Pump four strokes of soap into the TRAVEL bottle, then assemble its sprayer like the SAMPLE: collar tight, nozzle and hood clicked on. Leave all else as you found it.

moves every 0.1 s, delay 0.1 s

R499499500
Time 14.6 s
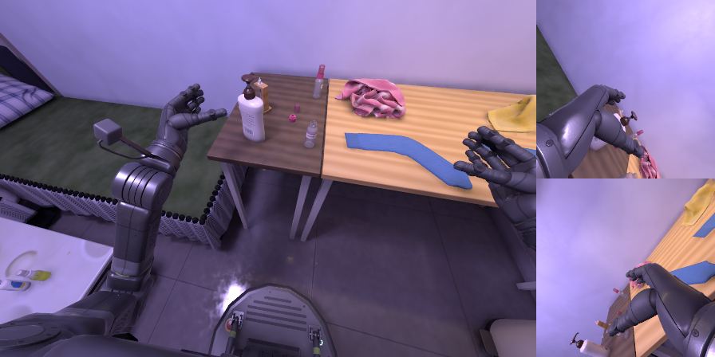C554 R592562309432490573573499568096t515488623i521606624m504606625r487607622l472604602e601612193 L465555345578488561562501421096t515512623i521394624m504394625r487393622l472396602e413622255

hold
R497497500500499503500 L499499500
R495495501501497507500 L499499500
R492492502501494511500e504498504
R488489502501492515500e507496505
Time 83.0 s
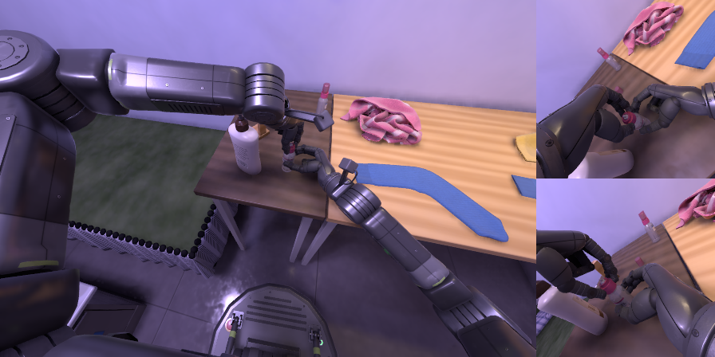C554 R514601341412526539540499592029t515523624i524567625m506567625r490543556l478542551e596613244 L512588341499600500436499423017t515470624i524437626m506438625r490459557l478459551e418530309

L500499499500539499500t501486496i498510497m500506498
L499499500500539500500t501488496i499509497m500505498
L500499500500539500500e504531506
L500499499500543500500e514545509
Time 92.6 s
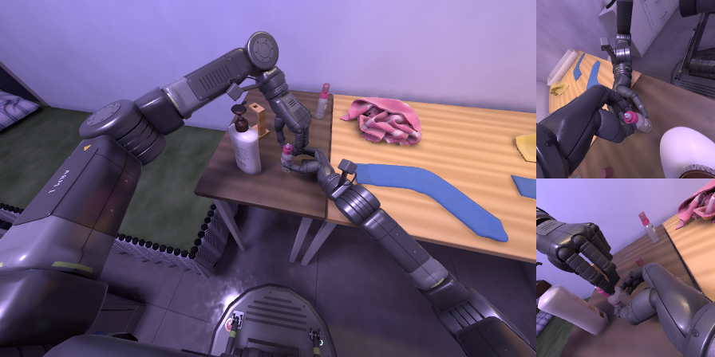C554 R513601341412526540541499591029t515521625i524564625m506565624r490543556l478542551e595614244 L512589341500600501422500562015t518471624i523437626m506445623r490457556l478459551e434553315

hold
Lt490473489m500505498
hold
Rt503535488m500493498
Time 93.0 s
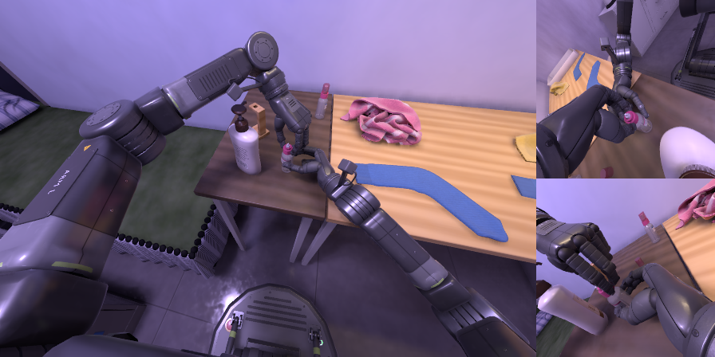C554 R513601341412526540541499591029t515521625i524564625m506565624r490543556l478542551e595614244 L512589341500600501422500562015t517471624i523437626m506444624r490457556l478459551e434553315

hold
Lt502480493i497519493m500506498
Lt513486495i498511496m499509496
hold
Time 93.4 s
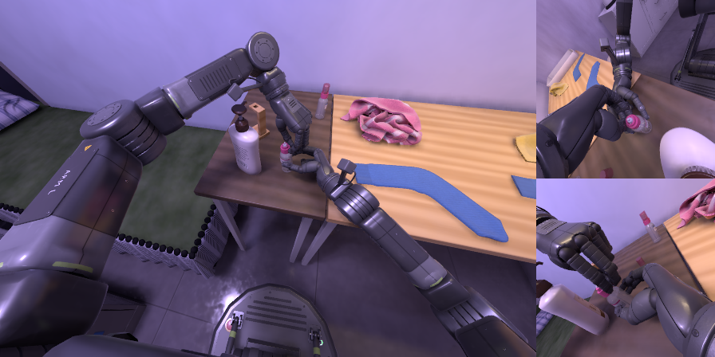C554 R513601341412526539540499592029t515522624i524566625m507567625r490543556l478542551e595614244 L512589340500600500422500563000t507454619i521449622m507445624r490457556l478459551e434553315

Rm499490496 Lt511486495i500507498m499511495
R503501500
Li499508497m499512494
Lt508486494i498508497m498514494
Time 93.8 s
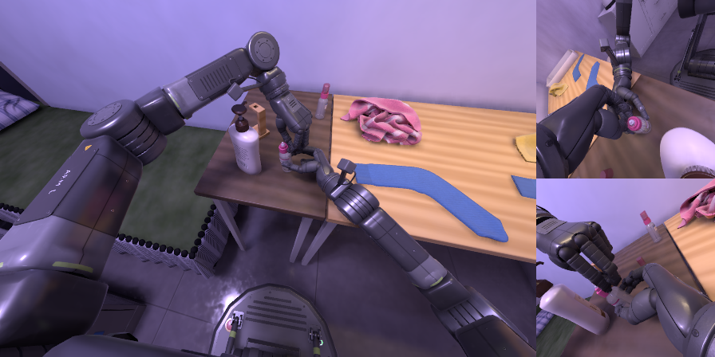C554 R513601341412526539540499592029t515523624i524566625m507567625r490543556l478542551e595614244 L512589340500600500422500563000t510453619i523450623m507444625r490457556l478459551e434553315

hold
hold
Lt507487494i499508497m500515493
hold
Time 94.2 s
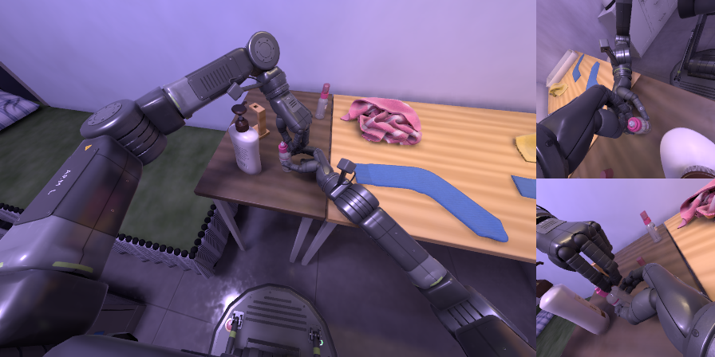C554 R513601341412526539540499592028t515523624i524566625m507567625r490543556l478542551e595614244 L512589340500600500422500563000t511451619i522451623m504446625r490457556l478459551e434553315

L499497500
L500492501t506486494
L500487502i497509496
Rt503532488i498483494 L500482501i497509496
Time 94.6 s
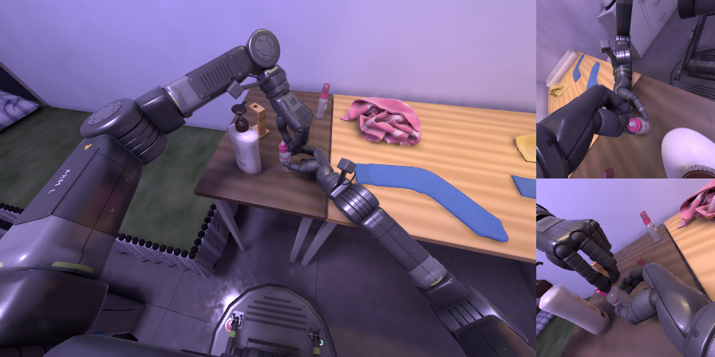C554 R513601341412526539540499592028t516523624i524567625m507567625r490543556l478542551e595614244 L512587341500600500422500563000t514449619i524451624m503450624r490457556l478459551e435552315

L500481500t504489495
L500482500
L500488500t504488494m502510494
Lt504487493i497509496
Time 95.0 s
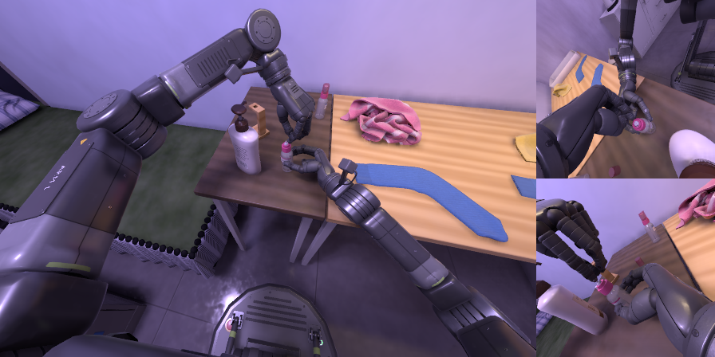C554 R513601341412526539540499592028t516524624i524567626m507567625r490543556l478542551e596614244 L512579341500600500422500563000t514449619i523452624m503450624r490457556l478459551e436548315

hold
Lt504493496i499506497m503507496r500499498l500499498
Rt502526492i497484495m499490497 L500499499500499500500t503499499i500503499m503504498l500500499
Rt501511498i499493499m500496499 L499499499500483500500t502505501i502498501m503500499r500501500e484497499
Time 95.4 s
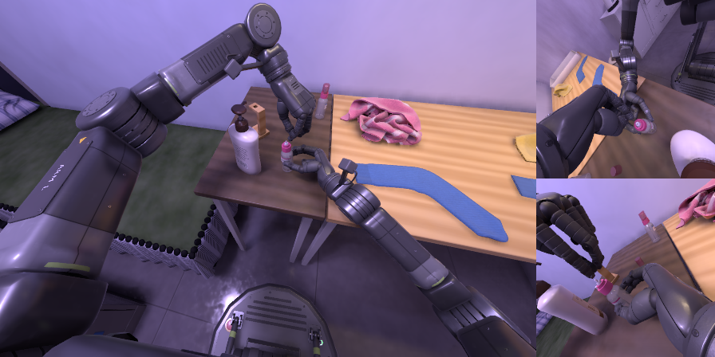C554 R513601341412526539540499592028t516524624i524567626m507567625r490543556l478542551e596614244 L513579341500600500422500562000t514449619i523452624m503451624r490457555l478458550e436548315

Rt500499500i501500500m500501500 L498499500500464501500t499518503i503487503m501489501r500504503l501503503
Ri501501500 L497499500500454500500t498529504i503480503m500479502r500503510l501503506
Rt499499500i500502500m500502500 L499499499501452499500t498530504i502479502m501478502l501502506e463490491
Rt499499500i499502500m500502500 L500498499501453499500i500486500m501486501
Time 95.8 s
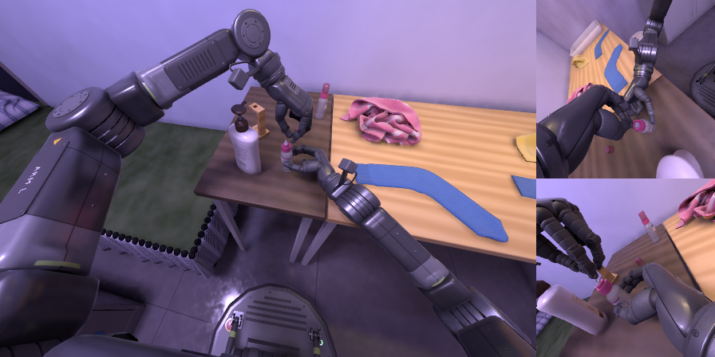C554 R513601341412526539540499592033t517522624i525569626m507569625r490543556l478542551e596614244 L512579342499600500401499513019t514470623i526436627m505436625r490460561l479461554e421545312

Rt499496500i499504500m500504500 L500498499500455500500t501507501i498493499m501494500r500499503l500500502
Rt499492500i500509500m500509500r500500503l500499501 L500499499500456500500t501501501r500500502l500500502
Rt499491500i500510500m500510500r500499504l501498505 L500499499500456499500
Rt499494500r500498507 L501499499500455499500i500500499l501500502e510480500
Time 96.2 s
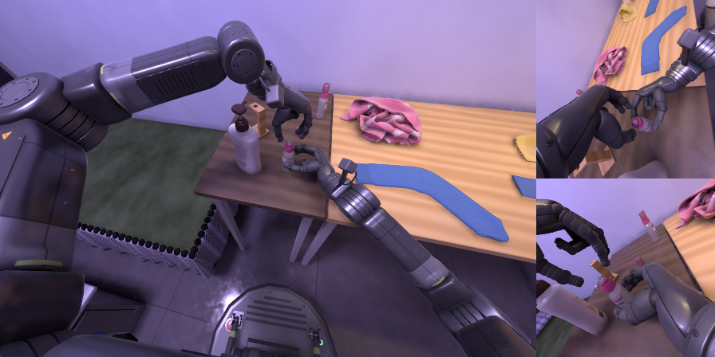C554 R513601341412526539540499592048t516515624i524578626m507578626r490543558l478540552e596614244 L512579341499600500419499442039t514481624i525426626m506426626r490460566l478461558e416537310

Rr500499504l501498504 L501499499500452500500t501499500i499501499
Rm499501500r500500503l501499505 L500498499501461500500l500500501
Rr500500502 L500498500501480500500
Rr500500502
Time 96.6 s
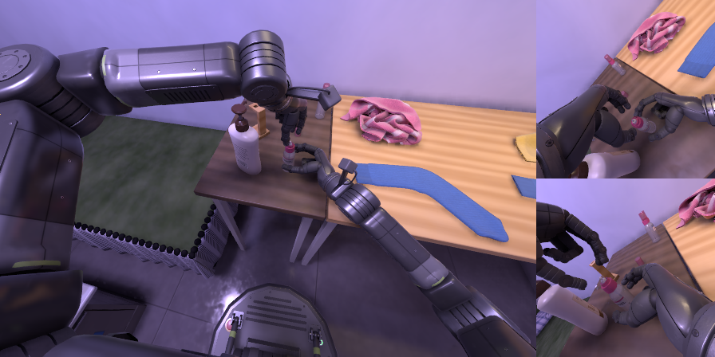C554 R513601341412526539540499592054t515512624i524581626m506581626r490542563l479538558e596614244 L512579341500600501458500409038t515480624i524427625m506426626r490460566l479461559e423531311

hold
Rr500499501
hold
Rr500499501
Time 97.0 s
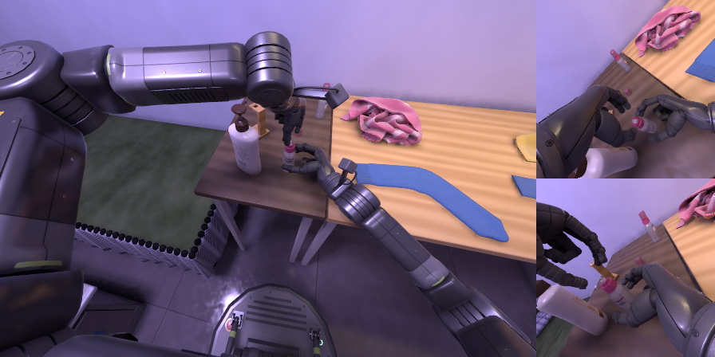C554 R513601341412526539540499592054t515512624i524581626m506581626r490541565l479539560e596614244 L512579342499600500460500408038t515480624i524427625m506426626r490460566l478461560e423531311

hold
R500499499t500505500i500495500m500495500 L500501498
R502498498 L500505498
R502497498t500505500i500494500m500495500 L500508498
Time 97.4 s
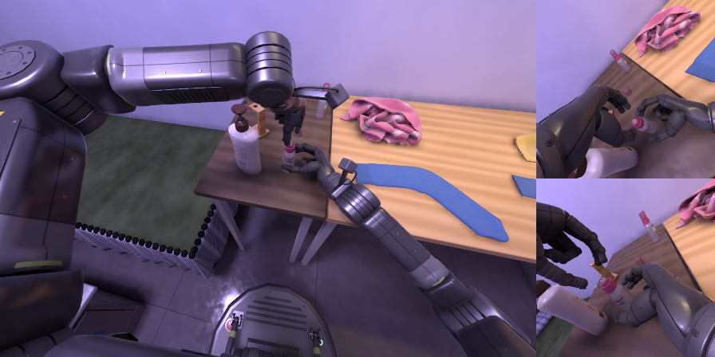C554 R514601341412526539540499592050t515514624i524579626m506579626r490540566l479539560e596613244 L512579341499600500460500408038t515480624i524427625m506426626r490460566l478461560e423532311

Rt500504500i500493500m500495500 L501508498
Rt500504500i500493500m500495500 L501508498e502502501
R500499499t500504500i500493500m500494500 L500508499e500500500
Rt500504500i500493500m500494500 L499508499e501504501
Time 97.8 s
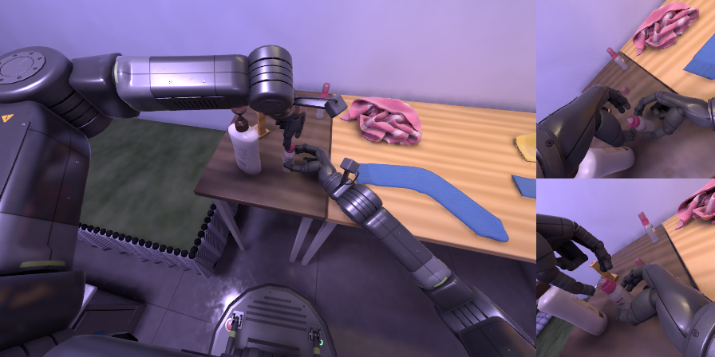C554 R514601341412526539540499592036t515520624i524569626m506571626r490540566l479539560e596613244 L513584341499600500460500408038t515480624i524427625m506426626r490460566l478461560e424533311

Rt500504500i499492500m500494500 L499508499e500506501
Rt500500499i499498499m500494500 L499509499
Rt500506499i499494498m500498499 L500507499
Rt502519496i499490497m500494497r500500498l500501498 L500507499
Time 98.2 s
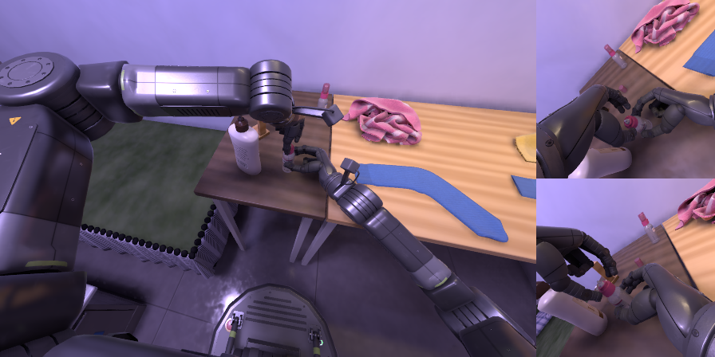C554 R514601341412526539540499592033t515518624i524566626m506566626r490540566l479539560e596613244 L513588341499600500460500409038t515480624i524427625m506426626r490460566l478461560e424535312

R499500499t503531492i498485496m500490495r500500497l501500497
R499501499t503534489i498483494m500487494l501500497
Ri497482494m499486494r500500497l501500497
Ri497481494r500500497
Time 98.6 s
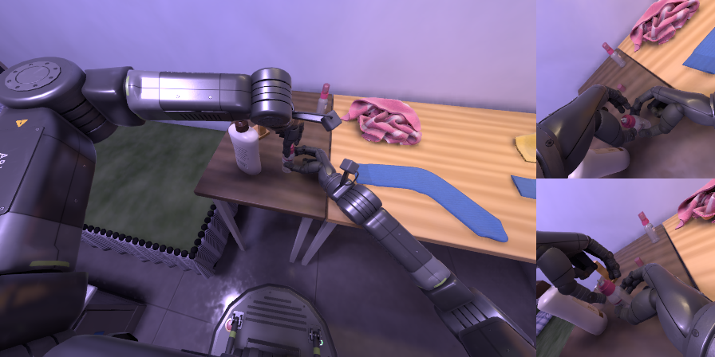C554 R514601341412526539540499592029t516522624i525566626m507566625r490540562l479539556e596613243 L513589341499600500460500408038t515480624i524427625m506426626r490460566l478461560e424536312

Rl500500498
Rr500500497l500500498
L499499499
Rr500501497l500501498 Lt500499500i500502500m500503499
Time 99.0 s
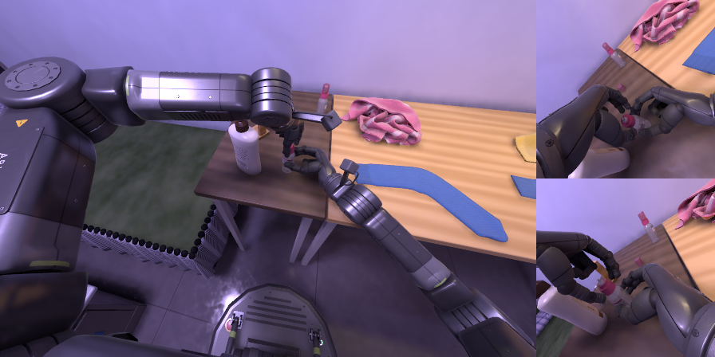C554 R514601341412526539540499592029t516522624i524566626m506566625r490540559l479539554e596613243 L513589341499600500460500409038t515480624i524427625m506426626r490460566l478461560e424536312

L498499499t500496500i500505500m500506499
R500500499 L497498499
Rt501532489m500487495r500501499l500501499 Li500505500m500504500
Lt500497500i500505500m500504500
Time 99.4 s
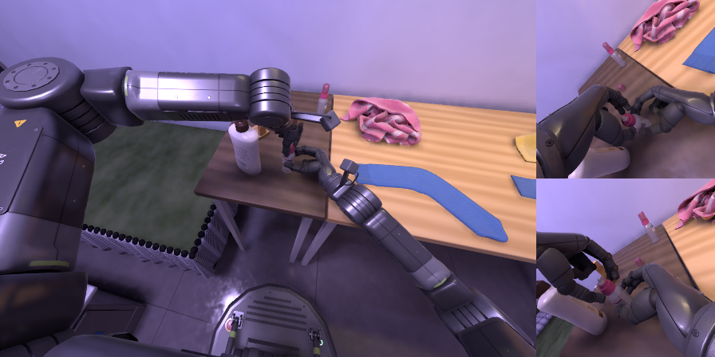C554 R514601341412526539540499592029t516522624i524566626m506566625r490541557l479540552e596613243 L512589341499600500460500409030t515477624i524431625m506432625r490460566l478461560e423536312

Li500505500m500504500
Rr499501499l500501499 Lt500497500i500505500m500504500
Lt500497500i500505500m500504500
Lt500496500i500505500m500504500
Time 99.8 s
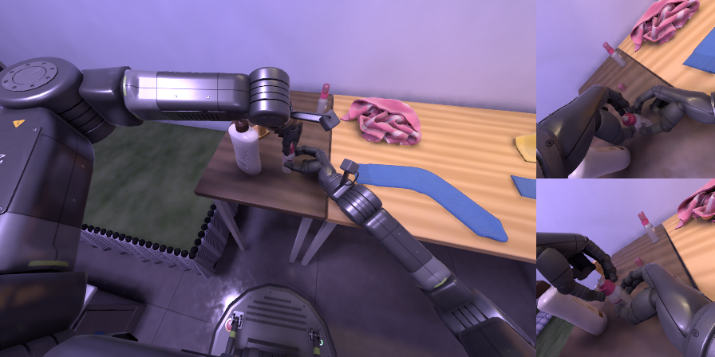C554 R514601341412526539540499592029t516522624i524566626m506566625r490542556l478541551e596613243 L512589341499600500460500409022t515474624i524437625m506436625r490460566l478461560e423536312

Lt500501500i500500499m500504500
L500499500500502500500t500497500i500503499m500501500
L500500499500517500500t501487497i499507498m500504498r500499498l501499498
L499500499499535500500t502477493i498511497m500508496r500500497
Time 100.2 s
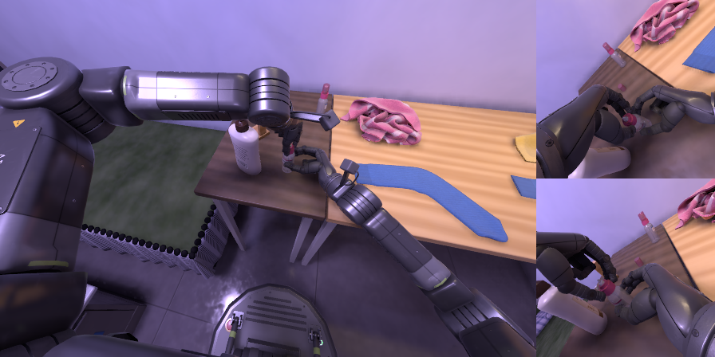C554 R514601341412526539540499592029t516522624i524566626m506566625r490542556l478542551e596613243 L512589341499600500455500411020t515474624i524439625m506439625r490460566l478461560e421537311

L498499499499542500500t501480494r500500497l501499497e480509495
L499499500500542499500t499479493i498512496m500508496r500500497
L501499499500530499500t496477492i498515495m500508496r500500497l500500498
L501499499500513499500t493477492r500500497l500500498
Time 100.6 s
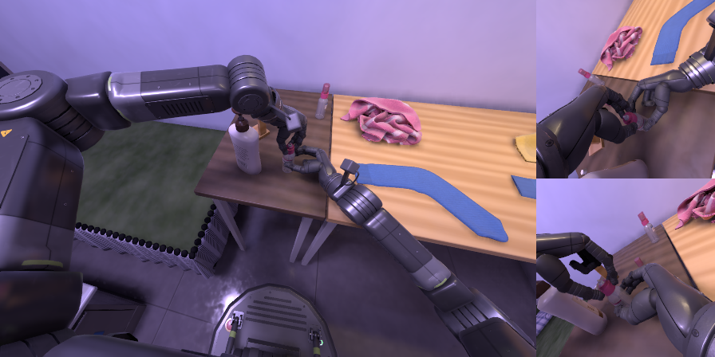C554 R514601341412526539541499591028t516521625i524565626m506565624r490542556l478542551e596614243 L512589341499600500413499450016t523471624i524438626m506442624r490460562l479460556e415541310

Lt491477492m500506497r500500497l500500498
Lt490477491r500500497l500499498
Lt495480493i498514495l500500498
L499498499t495491498i499506498m500503499r500500499l501500500
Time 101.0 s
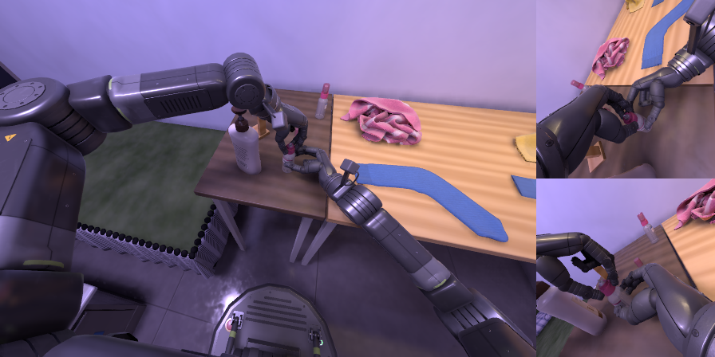C554 R514601341412526540541499591028t516521625i524565626m506565624r490542556l478542551e596614243 L512589341500600500411500455016t523471624i524438626m506442624r490460559l479460553e415541310

Rt500534489i497483494m500489497r500501500 Lt500501500i499500500m501500500r500500502l500500501
Lt499501500i500499500m500499500r500500502
L500497498t499502500i500499500m500497500l500500501
L500490498t498502500i500498500m500497500
